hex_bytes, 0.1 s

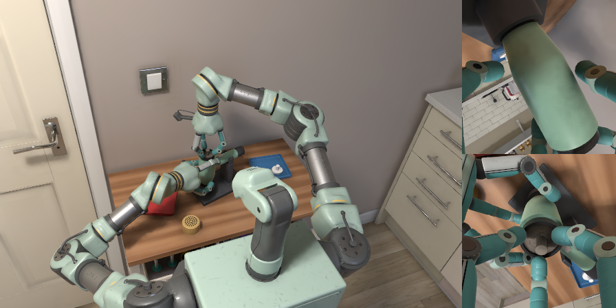R -27 813 947, 0 100 -1, 62 0 78, 31, tips 0 -23 147, 20 12 147, -20 12 146. L -22 889 937, 59 36 72, -78 0 63, 77, tips 0 48 147, 40 -23 147, -39 -22 147. Base. Camera 1821, 4 66 75, 100 -6 0

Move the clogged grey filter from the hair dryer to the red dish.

800800800800800800C908008008008008008008008008008008008008008008008568007EA8007E680F800810819800800800800
